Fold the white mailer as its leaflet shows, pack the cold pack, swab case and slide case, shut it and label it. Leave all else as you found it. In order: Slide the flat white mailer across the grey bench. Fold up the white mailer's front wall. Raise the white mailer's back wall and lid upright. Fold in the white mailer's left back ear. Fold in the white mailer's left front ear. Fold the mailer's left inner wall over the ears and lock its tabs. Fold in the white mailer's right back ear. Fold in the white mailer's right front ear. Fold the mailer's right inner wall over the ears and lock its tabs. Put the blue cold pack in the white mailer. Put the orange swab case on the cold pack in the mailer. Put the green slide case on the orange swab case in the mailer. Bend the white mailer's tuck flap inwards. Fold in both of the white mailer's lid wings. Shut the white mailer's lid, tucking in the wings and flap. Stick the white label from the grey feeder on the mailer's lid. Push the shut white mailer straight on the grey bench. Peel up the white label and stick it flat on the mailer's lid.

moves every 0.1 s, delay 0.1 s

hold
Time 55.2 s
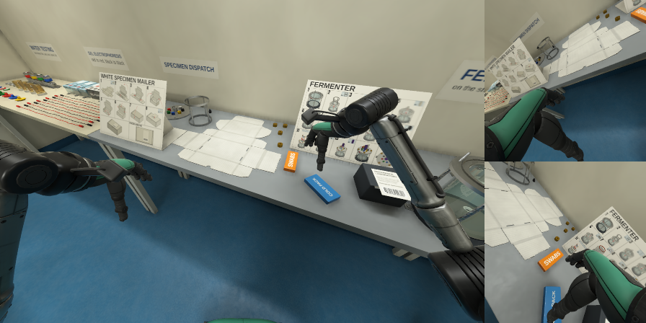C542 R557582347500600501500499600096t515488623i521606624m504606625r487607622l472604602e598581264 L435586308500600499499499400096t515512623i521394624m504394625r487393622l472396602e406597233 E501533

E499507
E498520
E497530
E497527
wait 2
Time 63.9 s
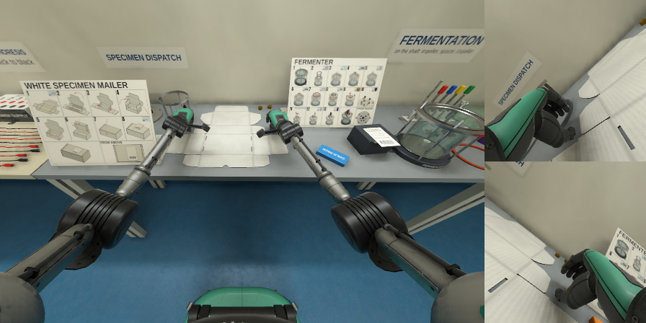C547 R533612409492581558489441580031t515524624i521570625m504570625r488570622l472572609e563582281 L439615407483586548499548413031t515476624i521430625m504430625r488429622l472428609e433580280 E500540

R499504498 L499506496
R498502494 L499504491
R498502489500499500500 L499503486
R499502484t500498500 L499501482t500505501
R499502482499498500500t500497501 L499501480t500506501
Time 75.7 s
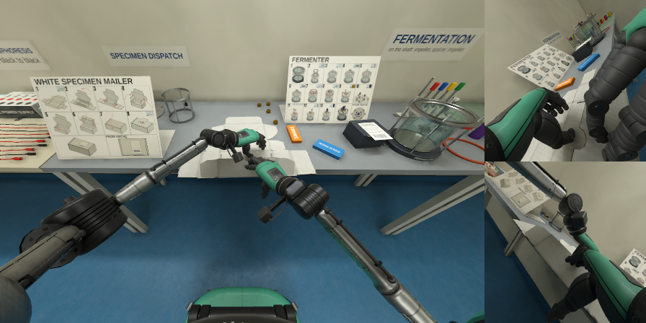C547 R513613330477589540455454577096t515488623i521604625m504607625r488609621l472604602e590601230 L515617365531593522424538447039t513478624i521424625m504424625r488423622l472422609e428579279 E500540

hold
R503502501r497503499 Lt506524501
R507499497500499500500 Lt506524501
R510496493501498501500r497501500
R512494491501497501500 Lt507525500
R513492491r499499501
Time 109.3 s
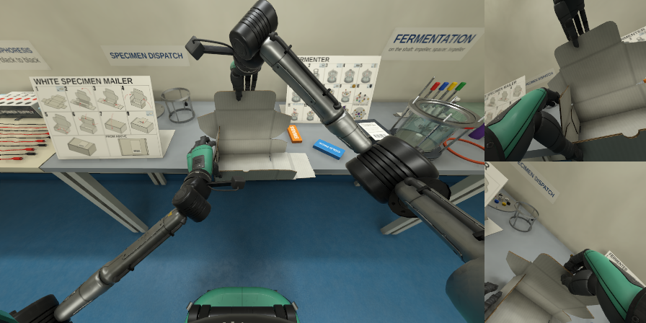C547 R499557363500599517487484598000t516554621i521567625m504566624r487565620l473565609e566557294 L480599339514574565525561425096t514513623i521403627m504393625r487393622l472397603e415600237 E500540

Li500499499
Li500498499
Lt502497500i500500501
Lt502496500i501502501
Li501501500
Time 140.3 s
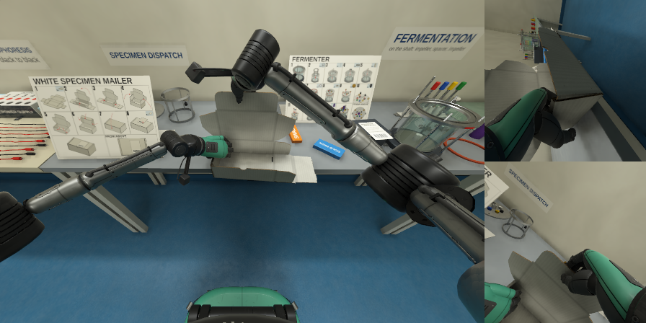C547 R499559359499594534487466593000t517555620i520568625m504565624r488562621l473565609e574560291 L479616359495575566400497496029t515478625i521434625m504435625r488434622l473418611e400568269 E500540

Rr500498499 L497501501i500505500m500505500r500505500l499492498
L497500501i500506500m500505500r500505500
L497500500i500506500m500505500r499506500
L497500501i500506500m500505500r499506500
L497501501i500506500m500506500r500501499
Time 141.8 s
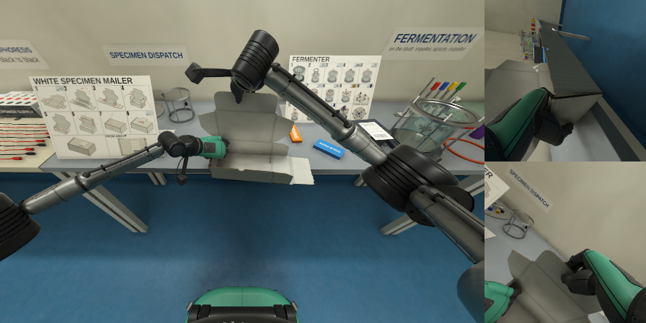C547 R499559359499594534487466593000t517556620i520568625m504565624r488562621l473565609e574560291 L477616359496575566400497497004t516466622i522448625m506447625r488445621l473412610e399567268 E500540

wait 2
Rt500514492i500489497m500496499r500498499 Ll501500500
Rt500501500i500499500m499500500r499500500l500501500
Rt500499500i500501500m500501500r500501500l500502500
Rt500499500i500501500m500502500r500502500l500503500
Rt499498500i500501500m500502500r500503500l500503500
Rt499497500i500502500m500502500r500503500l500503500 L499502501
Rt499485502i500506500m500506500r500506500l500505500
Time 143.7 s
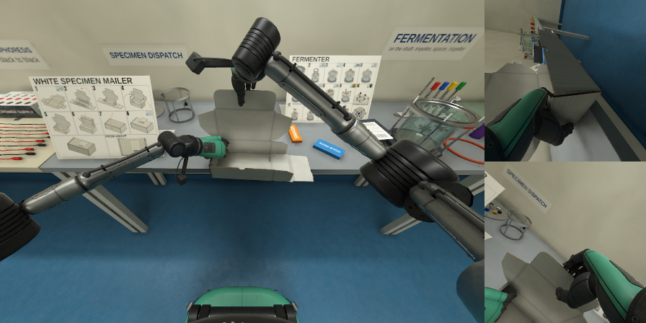C547 R499555363499594534487466593028t515526624i521572625m504568625r488568622l473570609e573558292 L477617360495575566400496496003t516467623i522449625m506447624r488446621l473412610e399567268 E500540

R501477492501501500500i500498500
R500483475502502501500i500497500e505495500
R500495460503504502500i500496500
R500506452503504502500
R499511450503504502500
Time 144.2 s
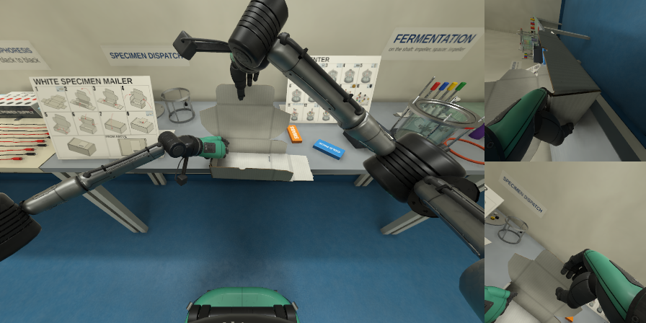C547 R500547351499593537491463592026t515526624i521568625m504567625r488568622l473570609e573555293 L477617360495575566400496496003t516467623i522449625m506448624r488447621l473412610e399567269 E500540

R497518453504502502500
R494528459505499501500e510519490
R492537466505496501500e512520487
R491543472504494501500e514522485
R490546477504493501500e514522483 Lt503470486m499513493r501506497l500499500
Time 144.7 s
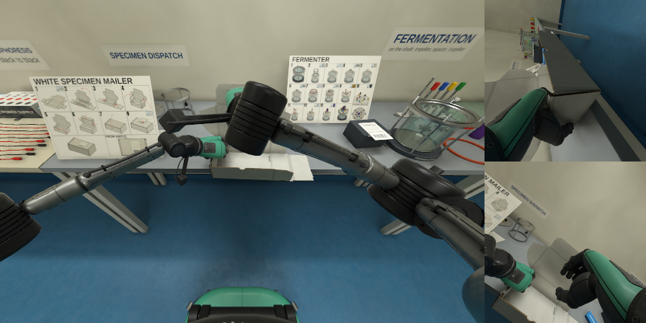C547 R497561329495589546491454588026t515526624i521567625m504567625r488568622l473570609e578565288 L477617360495575566400496496003t516467623i522449625m506448624r488447621l473412610e399567269 E500540

R489546478505493501500e514521482
R489546478505493501500e513518481
R490546479505493500500e512517482 Lm497514491
R490546480505493500500e511516483
R490546483504493501500e508515484 Lm498513492
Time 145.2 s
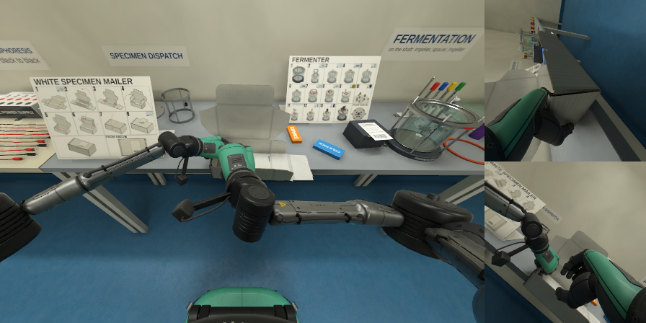C547 R491586318487584553481445582026t515526624i521567625m504567625r488568622l473570609e586576279 L477617360494575566400496496003t516467623i522449624m505448624r488447620l472412610e399567269 E500540

R490543490503494501500e505512486 Lm501509495r501505498
R491539499502496501500e501510491
R491534508e497507495 Lm499511494
R492529514501499500500e494506498 Lm501510495
R494524514e494504499 L500502500
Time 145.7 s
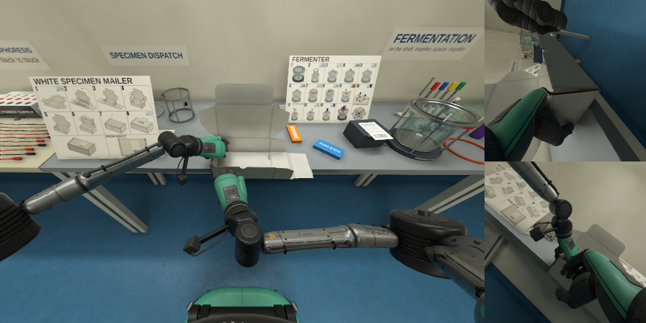C547 R486607317482581556475441577026t515526624i521567625m504567625r488568622l473570609e587583273 L477617360494575566400496496003t516467623i522449625m503448624r488448620l472412610e399568269 E500540

R496519511e495503500
R497511508
R499505504
hold
hold
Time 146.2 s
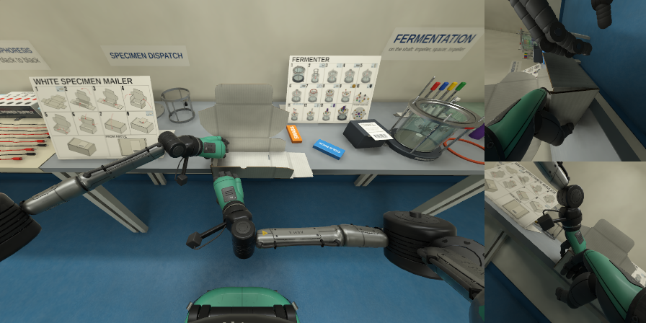C547 R484614321482581556475441577026t515526624i521567625m504567625r488568622l473570609e585584272 L477617360494575566400496496003t516467623i522449625m504448624r488448620l472412610e399567269 E500540

hold
hold
R500499500
R500498499
hold
hold
R500500500
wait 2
L500504500t502470487m500511494r500504498
L500506500
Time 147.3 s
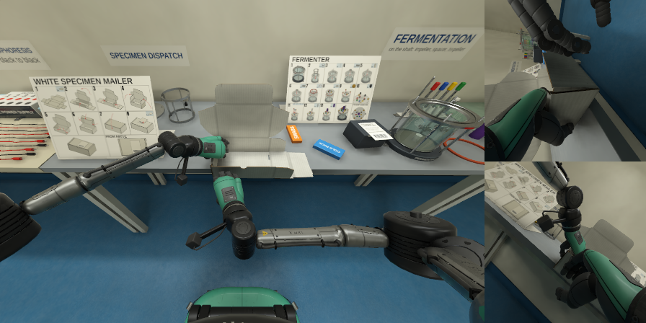C547 R484614320482581556475441577026t515526624i521567625m504567625r488568622l473570609e585584272 L477617360494575566400496496003t516467623i522449625m504448624r488448620l472412610e399567269 E500540

R500500500 L500507500m501510495
L500507500m503508496
L500508501
hold
L500509500t503470486m502510494
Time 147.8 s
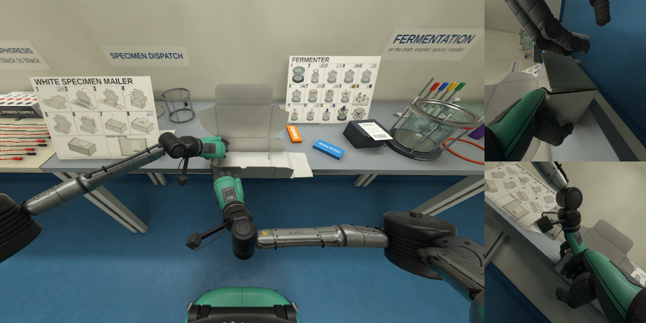C547 R484614321482581556475441577026t515526624i521567625m504567625r488568622l473570609e585584273 L477617360495575566400497496003t515467623i521449624m503448624r488448620l472412610e399568269 E500540

hold
hold
hold
R499501507499498500500t500504500i500495500m500495500r500495500l500495500
R498501513499495500500
R498500517500494500500i500495500m500495500r500495500l500495500
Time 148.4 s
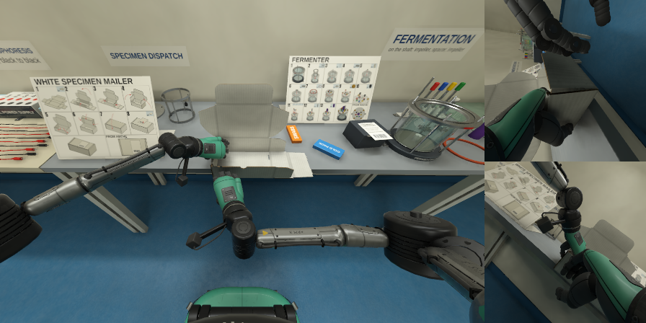C547 R484614321482581556474441577024t515527624i521566625m504566625r488566622l473569609e585584273 L477617360494574567400497496003t515467623i521450624m505449624r488448620l472412610e399568269 E500540

R498500517500494501500t500503500i500495500m500495500r500494500l500495500
R498499515500496501500t500503500i500495500m500495500r500495500l500495500
R499500511500498500500t500503500i500495500m500495500r500494500l500495500
R500499509t500504500i500494500m500495500r500495500l500495500
R500499508t500504500i500494500m500495500r499496500l500495500
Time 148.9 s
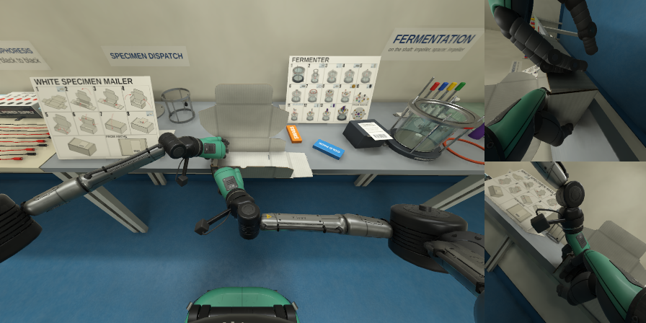C547 R482614328477581554468441574011t515532624i521558626m504558625r488556621l473561609e587581275 L477617360494574567400497496003t515467623i521450624m505449624r488448620l472412610e399568269 E500540

R500498507t500504500i500495500m500495500l500495500e500495504 L499509500
R501497506t500504500m500496500l500496500
R501496505t500504500l500497500
R500496504t499504500 L499510500
R499496504t500504500r500503502
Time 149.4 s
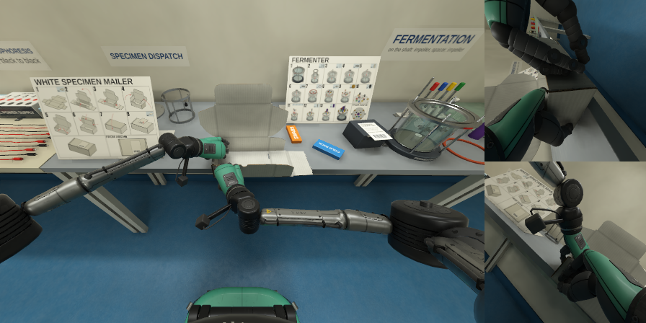C547 R482612331477581554468441574000t515538624i521551626m504551625r488548620l473554609e586579276 L477617360495574567400497496003t515467622i521449624m505449624r488448620l472412610e399568269 E500540

R499497504t500504499i500497499m500499500
Rt502516494i499490496m501496498 Lt504470487i497521488m500511494r500503499
R500499503t502520491i499488494m501495497
Rt501511496i500493497m500498499
Rt501501499i501498499m500501500
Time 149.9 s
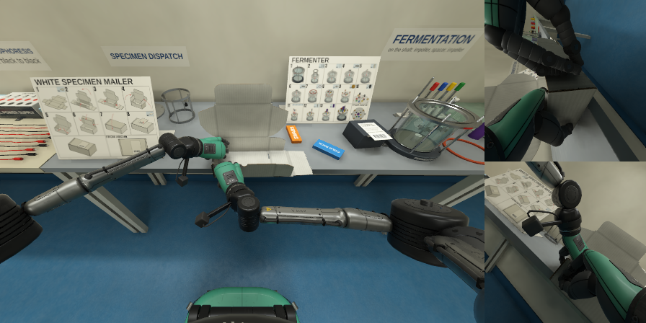C547 R482611331477581554468441574000t515542624i520551626m504549625r488547620l473553609e586579277 L477617360495574567400497495003t515467622i521449624m505449624r488448620l472412610e399568269 E500540

L499510500t504473489i498519491m500509495
Rt500500499 L499511500499500499500t503477491i498516492m500508495r501503499
L499513500501500498500t503480493m501507496r501502499
Rm500499500 L498513500502500497500t503482494m501506497
Rt500502500 L498513500501500497500t503483495i500514493r500501500l500499500
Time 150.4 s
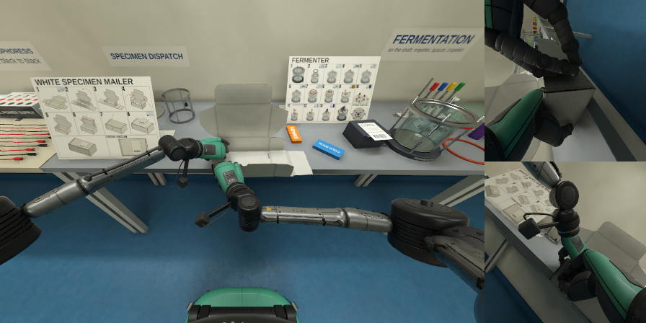C547 R482611332477581554468441574000t515541623i522551625m504550625r488547620l473553609e586579277 L477618360496573569400499496004t514468623i520450624m504449624r488448620l472412610e399569268 E500540

L497513500501500497500t504480493i500510495m500504498
L497514500502501498500t504480493
Rt500503499 L497514500502501499500i502509496
Ri499497499 L498514500t504481494m501503499
hold
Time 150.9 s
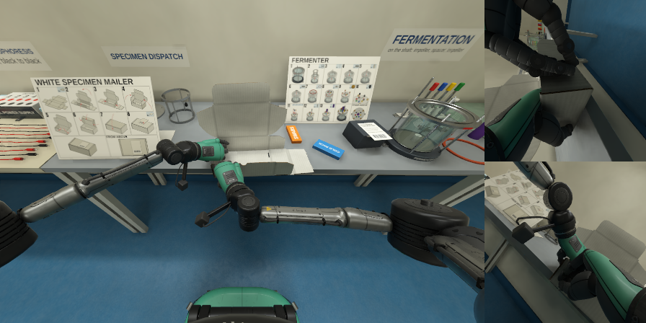C547 R482611332477581554468441574000t515541623i522551625m504549625r488548621l473553609e586579277 L477618360499571570400504496004t513469623i520450624m504449624r488448621l472411609e398569267 E500540

L498515500t504482494
hold
Li501509496
hold
hold
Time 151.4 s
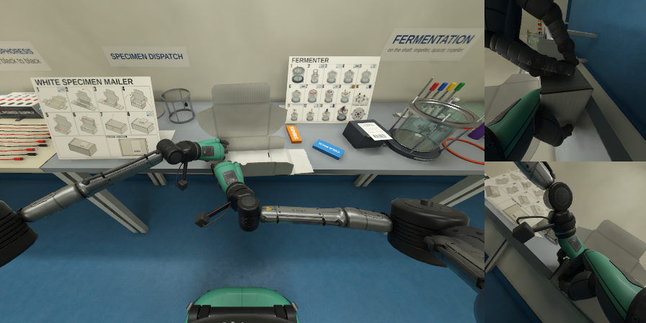C547 R482611332477581554468441574000t515541623i521551625m504549625r488549621l473553609e586579277 L477618360499571570400504495004t513468623i520450624m504449624r488448621l472411609e398569267 E500540

R503498495 Lt504479492i499511495m500504497
R507494488499500500500 Lt504478492i498512495m500505498
R515485487496502499500
R523475492493503497500e518484502 L499514500
R529469499490505496500e521476505 L499512500
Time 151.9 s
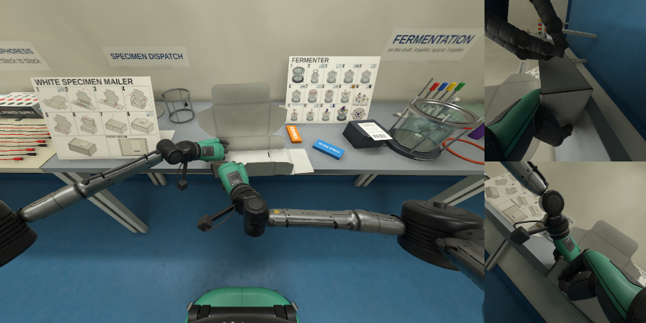C547 R486608327478582553469443576000t515541623i521551625m504549625r488551622l473553609e590578275 L477618360499572570400504495004t513468623i519450624m504449624r488448621l472411609e398569267 E500540

R534466505487505496500t501503500 L499509501501500500500t505478492
R538469510487504497500 L499506501
R543475513488502498500 L499504501
R546484517489500499500 L500501501
R547490520490499501500e535471477 L500499501
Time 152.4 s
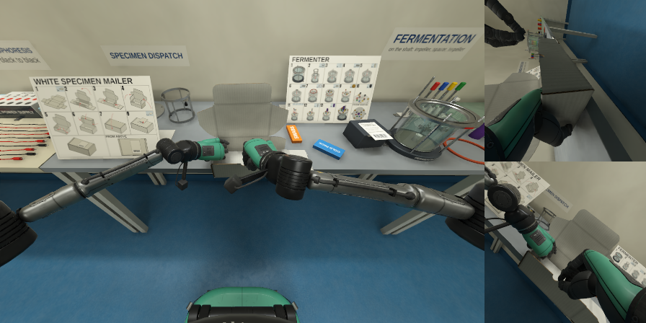C547 R508591329486593534471463588000t515541624i521551626m504549625r488551622l473553609e604564274 L477618360499572569400503495004t513468623i519449624m504448624r488447621l472411609e398569266 E500540

R548492521490499502500e531471476 L500499501501501500500
R549492520491498502500
R549493519491498502500 L500499500501502499500
R548493519491498502500
R546492519491498502500 L500500500500502500500
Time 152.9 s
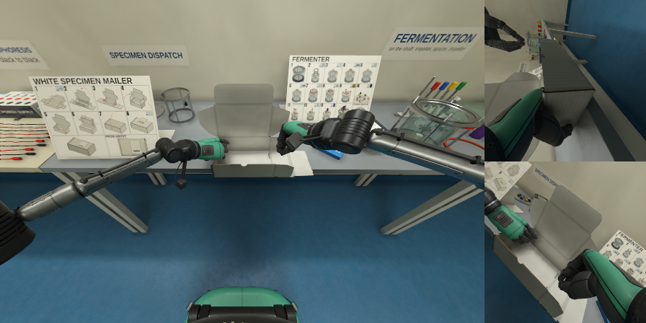C547 R534587340483597517469478592000t515541624i521551626m504549625r488551622l473553609e620550261 L477617360501571570400503497004t513468623i519449625m504448625r488447621l472411609e398569266 E500540

R543493518491498502500t500502499 L501500501500502500500
R534495514493499501500 L501500501500502500500
R524497510495499501500i500497499 L500499500500502500500
R513498505 L500499500500502499500
L500500500
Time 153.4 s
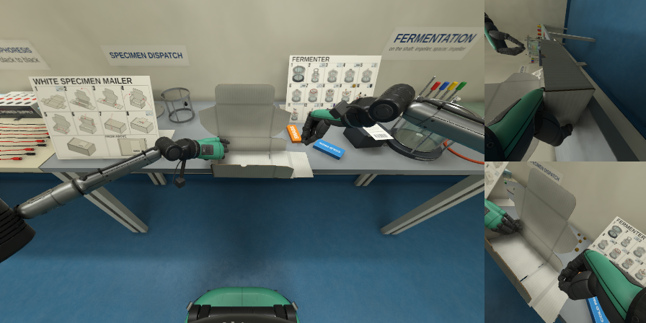C547 R552584347480598504467489594000t515541624i521551625m504549625r488551622l473553609e623545256 L477617360502572570400503501004t513468623i519449625m504448625r488447621l472411609e398568267 E500540

Rt501503499
hold
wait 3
R500501500
hold
hold
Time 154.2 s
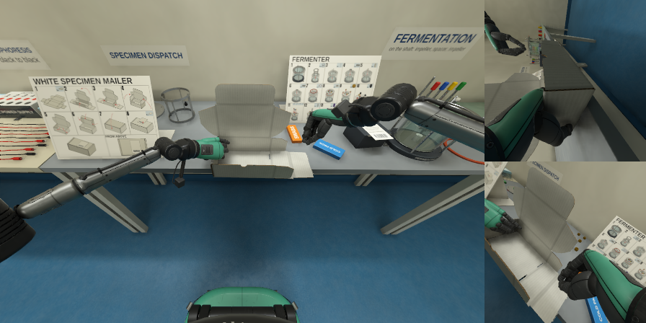C547 R553584347480598504467489594000t515541624i522551626m504549625r488551622l473553609e623545256 L477617360504572570400504501004t513468623i519449625m504448625r488447621l472411609e398568267 E500540

hold
R500500499
Re499509499 Lt503478492m501506497r500503499
Re497517500
Re495520501
Re494522501
Re493524500
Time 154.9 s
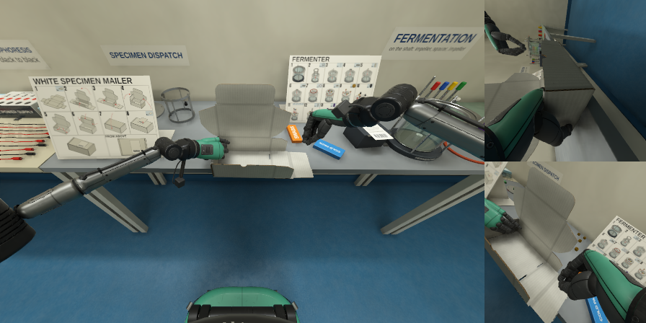C547 R553584347480598504467489594000t515541624i522551626m504549625r488551622l473553609e622551256 L477617360504572570400504501004t513468623i519449625m505448625r488447621l472411609e398568267 E500540

Re491526501
R499500500e488527502
Re486529502
Rt500502499e483531502
Re479532503
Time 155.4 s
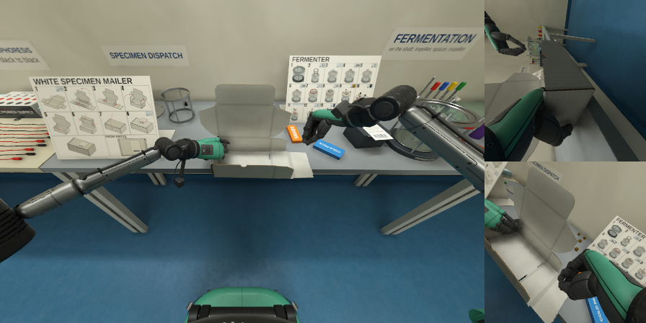C547 R553584347480598504467489594000t515541624i522551626m504549625r488551622l473553609e617565256 L477617360504572570400504501004t513468623i519449625m505448625r488447621l472411609e398568267 E500540

Rt500503499e476532504
R499500500i499497499e473531504
R499501499e479522503
Re490509502
hold
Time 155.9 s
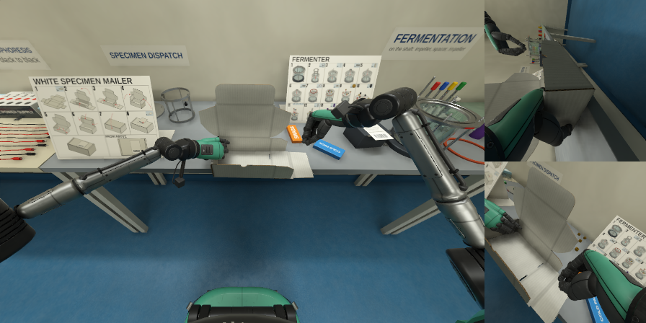C547 R553584347480598504467489594000t515541624i521551626m504549625r488551622l473553609e605581257 L477617360504572570400504501004t513468623i519449625m505448625r488447621l472411609e398568267 E500540

R500499500500499500500
hold
Rm500501500 Lt503483494i501511495m500505497
Rt500491502i501509502m499512503r499511503l497510502 Lt501493498i501504498m500502499r500501500
Rt500467504i501529504m499536505r499529505l496530501 Lt500501500i499500500m500499500r500499500
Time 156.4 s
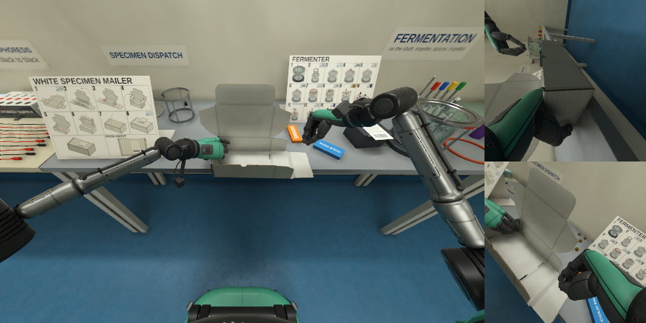C547 R553584347480598504466489594000t515541624i521551626m504549625r488551622l473553609e604581257 L477617360504572570400504501004t513468623i520449625m504448625r488447621l472411609e398568267 E500540

Rt501452500i500550499m500546501r499550500l499545495 Lt500501500i499499500m500499500l500499500
Rt501458496m500541497r501539498l502537492 Lt500501500i499498500m500498500r500498500l500498499
Ri499524495 Lt500502500i499498500m500497500r500497500l500497499
Rm500510498r501510497l502508496 Lt500505500i499494500m500494500r500495500l500494498
Lt501511500i500484500m500486500r499485500l500489496
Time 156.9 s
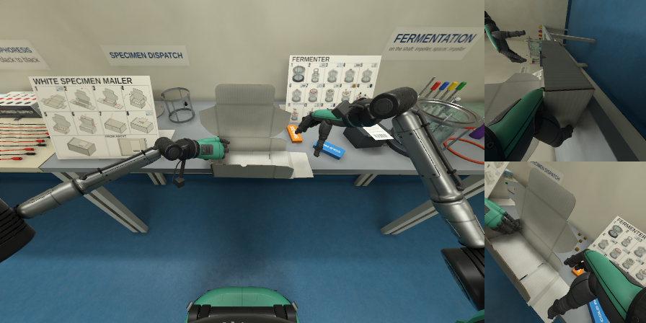C547 R553584347480598504466489594095t516491624i521599626m504603626r487602624l471601604e604581257 L477617360504572570400504501010t513471623i519447625m504446625r488445621l472411609e398568267 E500540

Lt502515501i501481500m500483500r499480501l499488494
Lt502518501i502478500m500481500r499479500l500491495
Lt501514501i502483501m500483501r500487500l501494497
Lt501507500r501490500l501495497
Lt500501500i501496500r501495500l500496498
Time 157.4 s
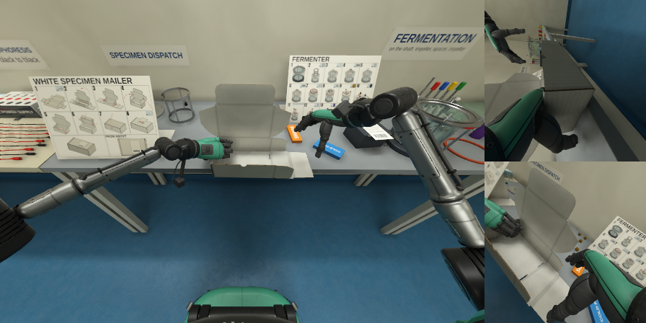C547 R553584347480598504466489594096t515488623i521605624m504606626r488607622l472604602e604581257 L477617360504572570400504501051t514489624i520423625m504424625r487422622l472400605e398568267 E500540

Lt500498500
hold
Lt500498500
L500499500l500501500
L500493499l500502501
L500486498l500502501
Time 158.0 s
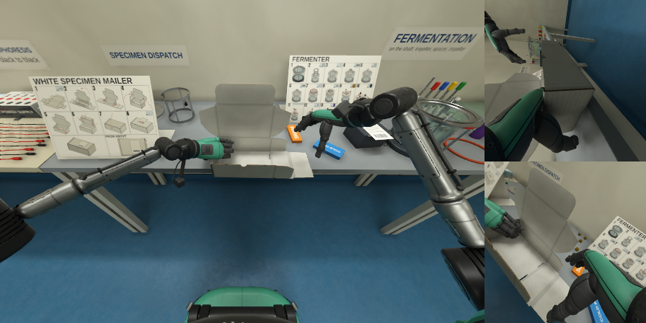C547 R553584347480598504466489594096t515488623i521605624m504606626r488607622l472604602e604581257 L477617360504572570400504501060t515491624i521416625m504416626r488415622l472396602e398568267 E500540

L500480497498500501500l500502502
L500476497494500501500l500504502
L501473497489499501500
L501473497485498502500l500503501
L503474497483498502500
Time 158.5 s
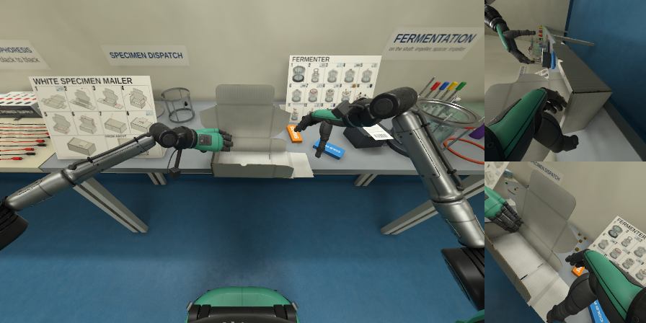C547 R553584347480598504466489594096t515488623i521605624m504606626r488607622l472604602e604581257 L477607359502578563400503500060t515491624i521416625m504416626r488415622l473403606e397563269 E500540

L507477496482498501500l499500500
L515485496482498501500l499500500
L523494496482498500500l500501500
R500500500 L528499496482498500500l500501500
L528500496483498500500l500501500
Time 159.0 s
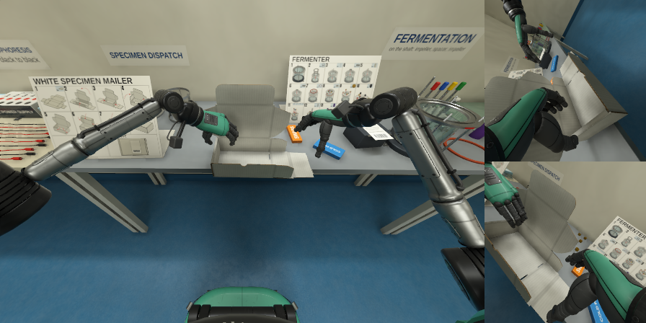C547 R553584347480598504466489594096t515488623i521605624m504606626r488607622l472604602e605581257 L483598356499594534400500496060t515491624i521416625m504416626r488415622l473409608e405558279 E500540

L527502497483498500500l499500500e530494519
L525505497484499500500l499500500
L517514498490499500500
L508525499496499500500l499498499
L501530500
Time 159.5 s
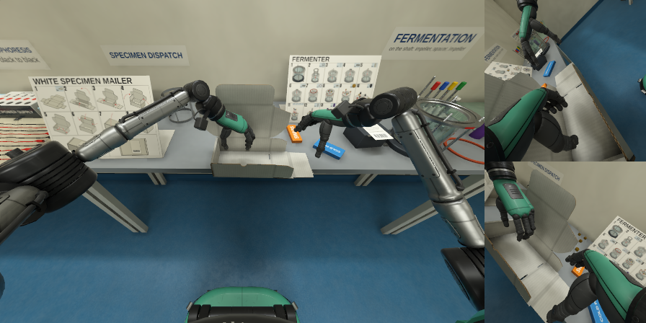C547 R553584347480598504466489594096t515488623i521605624m504606626r488607622l472604602e604581257 L496601353498600506400498493060t515491624i521416625m504416626r488415622l473414610e420557288 E500540

L500530500
L500525500
L500520500500500500500
L500514500
L500510500
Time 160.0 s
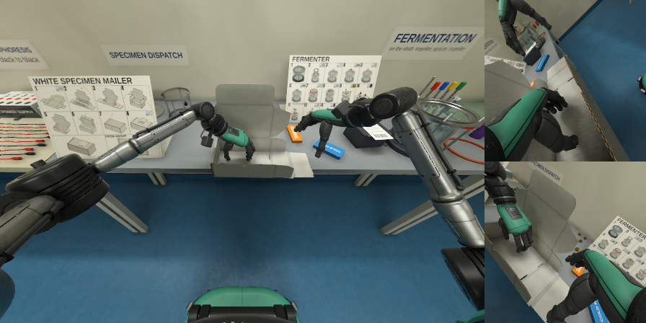C547 R553584347480598504466489594096t515488623i521605624m504606626r488607622l472604602e604581257 L497615353498600505400498493060t515491624i521416625m504416626r488415622l473415610e423563286 E500540

L500505500
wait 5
R500499499
hold
hold
hold
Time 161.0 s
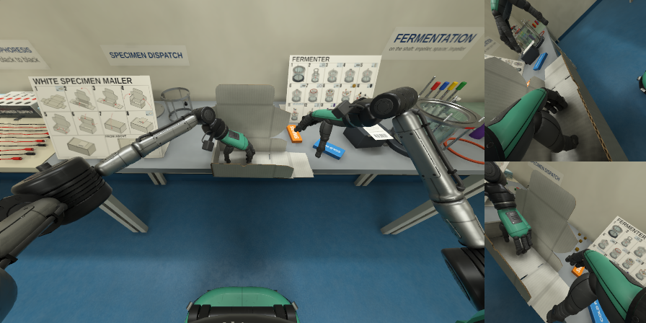C547 R553584347480598504466489594096t515488623i521605624m504606626r488607622l472604602e605581257 L497618353498600505400498493060t515491624i521416625m504416626r488415622l473415610e424564286 E500540

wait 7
L500501499
L500504499
L500506500
L499508500
R500500501 L499509500
L499510500i500499500
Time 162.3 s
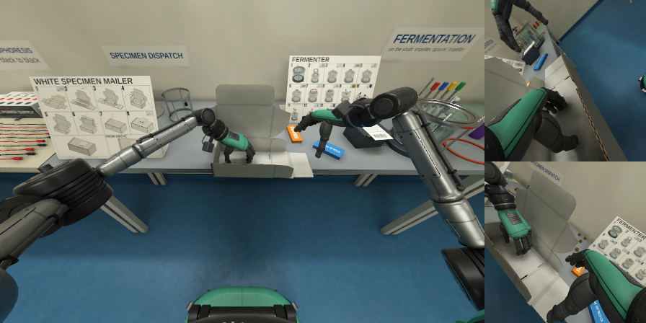C547 R553584347480598504466489594096t515488623i521605624m504606626r488607622l472604602e605581258 L497619354499600505400499493059t515491624i521417625m504416626r488415622l473415610e424565286 E500540

hold
Li500498501m499499500
hold
Li500497501
Lt501499501
L498511500m501500500
Li500496500
Lt501500500
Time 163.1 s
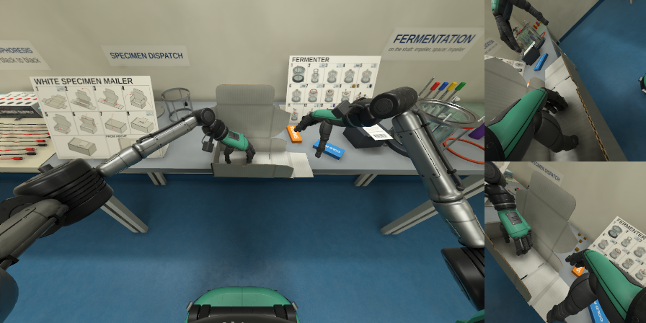C547 R553584347480598504466489594096t515488623i521605624m504606626r488607622l472604602e604581258 L497619354499600505400500493059t515491625i521417626m504416625r488415622l473415610e424565287 E500540

Li500496500
Li500496500
hold
Li500496500
Li500495500
hold
L499511500
Lt501501500
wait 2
Li500495501
hold
Li500494501
Li500494500
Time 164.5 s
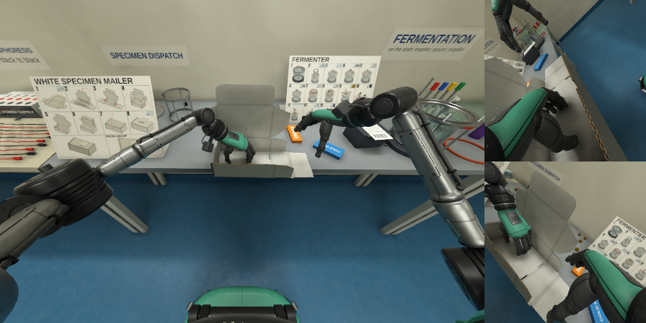C547 R553584347480598504466489594096t515488623i521605624m504606626r488607622l472604602e605581258 L497619354499600506400500493059t515491624i521417626m504416626r488415622l473415610e424565287 E500540

Lt501501500
hold
Li500493500
hold
hold
hold
Lt501502501
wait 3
Lt501502500
Lt501500500i500498500m500501500l500498499
Lt501494500i500503500m500502500
Lt501489499i500506500m500503500
Lt501491499i500505499l499497499
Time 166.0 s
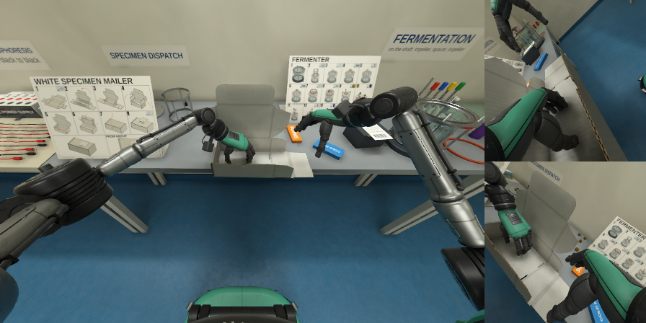C547 R553584347480598504466489594096t515488623i521605624m504606626r488607622l472604602e604581258 L497619354499600505400499493059t515490625i521417625m504417626r488415622l473416611e424565287 E500540

Lt500493500i500503500m500500499
Lt500497500i500502500
Lt500498500i500501500
Lt500499500m500499500
Lt501500500
Li500500501m500499501
Lt500501500
hold
Li500499500
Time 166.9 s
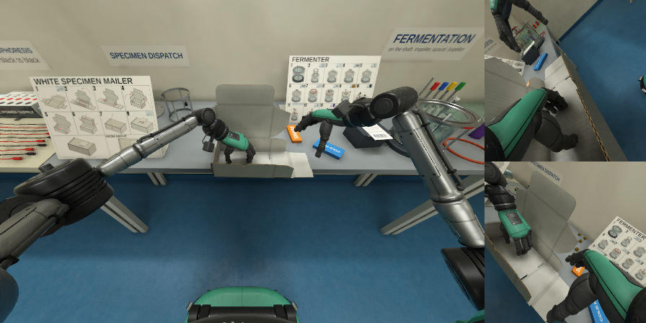C547 R553584347480598504466489594096t515488623i521605624m504606626r488607622l472604602e604581258 L498619354499600506400499493057t515489624i521417625m504416625r488415622l473416611e424565287 E500540

hold
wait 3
L498512500499500499500
hold
L497512500500500499500
hold
